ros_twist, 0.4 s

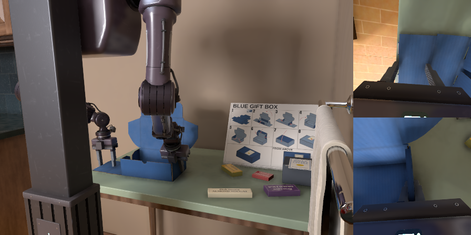R 413 -111 806, 47 1 -88, 3 -100 1, 9. L 390 245 796, 0 -7 -100, 3 -100 7, 63. Base. Camera -649 -575 1226, 90 40 -17, 40 -92 -3

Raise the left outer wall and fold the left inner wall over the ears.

right_twist: {linear: {x: 0.001, y: 0.001, z: 0.000}, angular: {x: 0.00, y: 0.00, z: 0.00}}
right_gripper: {position: 0.006}
left_twist: {linear: {x: 0.000, y: -0.008, z: 0.058}, angular: {x: 0.00, y: 0.00, z: 0.00}}
left_gripper: {position: 0.062}
cmd_vel: {linear: {x: 0.000, y: 0.000}, angular: {z: 0.000}}
